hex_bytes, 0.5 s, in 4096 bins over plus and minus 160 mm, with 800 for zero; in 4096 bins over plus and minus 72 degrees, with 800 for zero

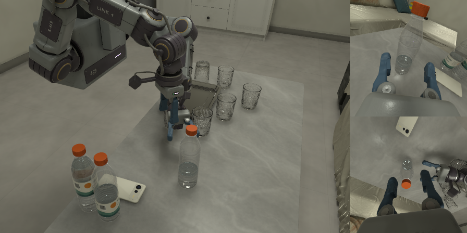R -4 421 620, 0 100 0, -45 0 89, 49. L 43 563 699, 20 21 -96, -98 1 -21, 72. Base. Camera 701, 2 58 82, 100 -3 0

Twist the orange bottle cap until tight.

8868377DE7FD7F87A15108017FB79E800800800000800800800
